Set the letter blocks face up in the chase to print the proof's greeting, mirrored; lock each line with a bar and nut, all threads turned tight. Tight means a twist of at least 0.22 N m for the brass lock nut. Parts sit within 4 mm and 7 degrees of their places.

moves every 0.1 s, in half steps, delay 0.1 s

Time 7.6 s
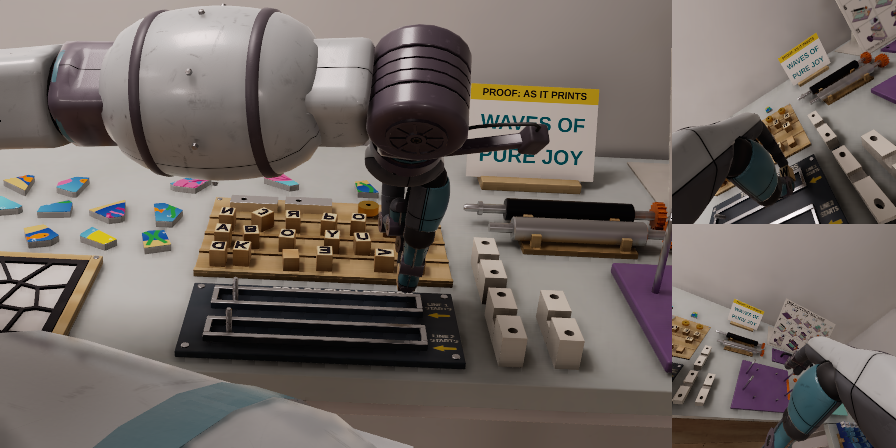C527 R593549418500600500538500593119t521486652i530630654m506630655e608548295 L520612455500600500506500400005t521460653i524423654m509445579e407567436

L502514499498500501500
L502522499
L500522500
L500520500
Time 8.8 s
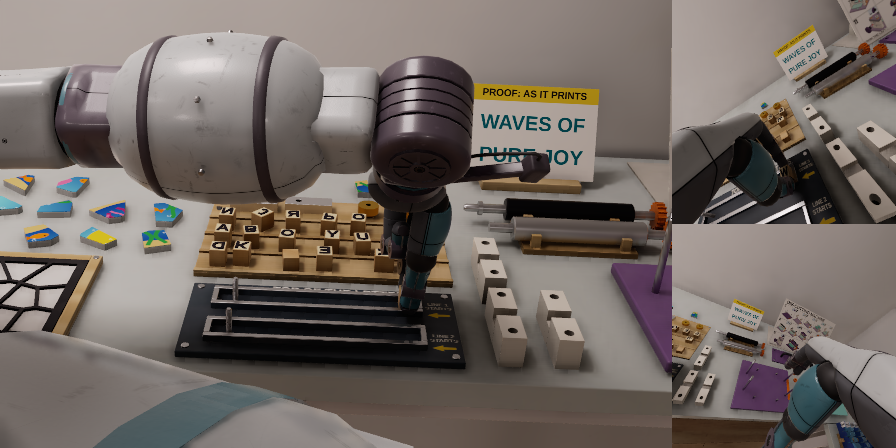C527 R593549418500600500538500593119t521486652i530630654m506630655e608548295 L521619455500600500506500400005t522460653i524423654m509445579e408571435

Lt501494499i501505499
Lt499500500i500501500m500501500
Lt499501500i500499500
hold
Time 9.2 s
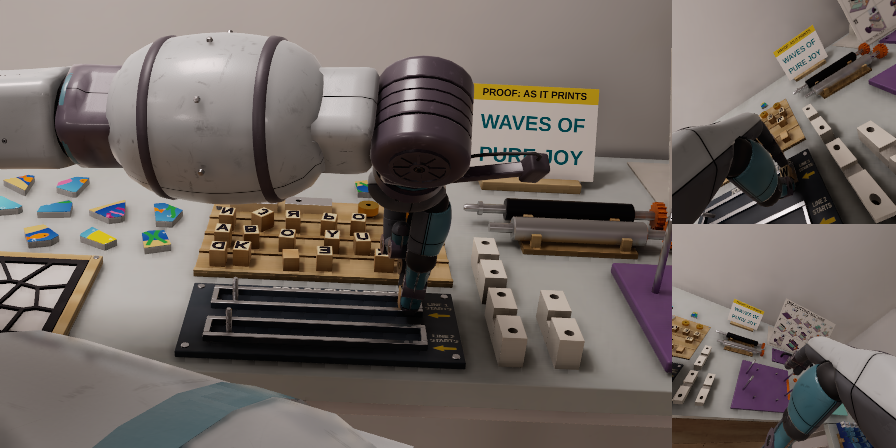C527 R593549418500600500538500593119t521486652i530630654m506630655e608548295 L521619455500600500506500400007t522460653i524422655m509444579e407571435

Lt500501500i500499500
hold
Lt500504500i499496500
hold
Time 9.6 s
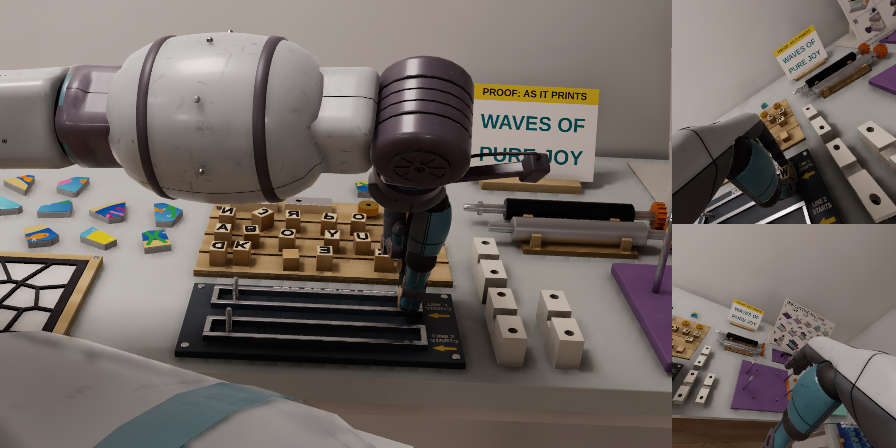C527 R593549418500600500538500593119t521486652i530630654m506630655e608548295 L521619455500600500506500400009t521462653i524420655m509445579e408571435

Lt500504500m500500503
Lm500500507
L500492500m500500507
L500478500503500500500t500501500m500500504
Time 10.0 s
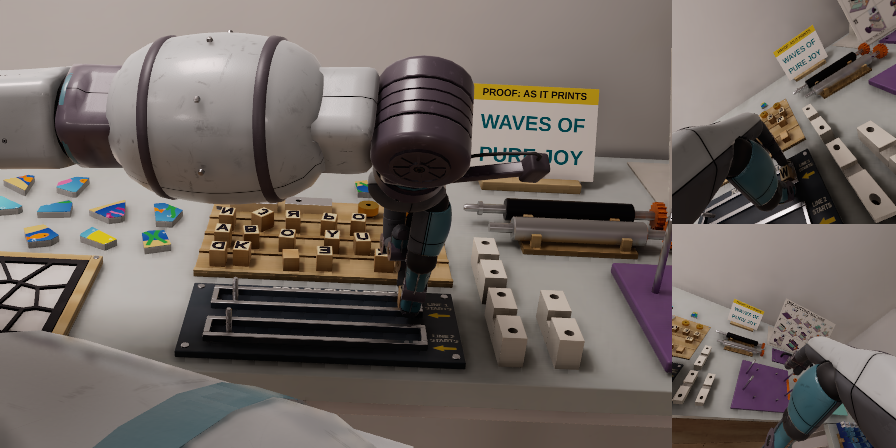C527 R593549418500600500538500593119t521486652i530630654m506630655e608548295 L521619455500600499506499400015t521466653i523416655m509446584e408571435

L487464506m500500503e488476505
L464458520m500500503e464472507
L438466538t500499500i500502500m500500506e434478509
L415482552499502498500t501495499i501505499m500500504e411490507
